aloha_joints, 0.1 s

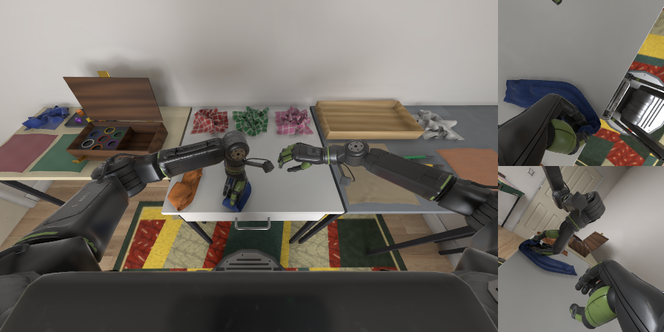R joints 52 60 -75 98 140 -36 -84, 445 -140 851, 12 48 -87, 22 85 49, 24, tips 15 27 124, 21 66 125, 4 67 125, -13 67 122, -27 68 110. L joints 59 21 -78 100 70 -101 51, 324 52 814, -68 31 -67, -61 28 74, 2, tips 15 -39 124, 21 -56 125, 3 -55 125, -12 -51 122, -28 -53 109. Torso joints 400. Base. Head 0 55. Camera 95 -2 1362, 57 0 -82, 0 -100 0
[1.030, 0.364, -1.364, 1.741, 1.225, -1.768, 0.897, 0.02, 0.015, -0.039, 0.124, 0.021, -0.056, 0.125, 0.003, -0.055, 0.125, -0.012, -0.051, 0.122, -0.028, -0.053, 0.109, 0.909, 1.044, -1.317, 1.710, 2.438, -0.624, -1.464, 0.25, 0.015, 0.027, 0.124, 0.021, 0.066, 0.125, 0.004, 0.067, 0.125, -0.013, 0.067, 0.122, -0.027, 0.068, 0.110, 0.400, 0.000, 0.000, 0.000, -0.002, 0.961]

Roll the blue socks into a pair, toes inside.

[1.032, 0.360, -1.363, 1.733, 1.224, -1.767, 0.893, 0.00, 0.015, -0.043, 0.123, 0.021, -0.054, 0.125, 0.005, -0.055, 0.125, -0.012, -0.050, 0.122, -0.028, -0.053, 0.109, 0.908, 1.043, -1.317, 1.710, 2.438, -0.625, -1.464, 0.25, 0.015, 0.027, 0.124, 0.021, 0.066, 0.125, 0.004, 0.067, 0.125, -0.012, 0.067, 0.122, -0.027, 0.069, 0.110, 0.400, 0.000, 0.000, 0.000, -0.004, 0.961]
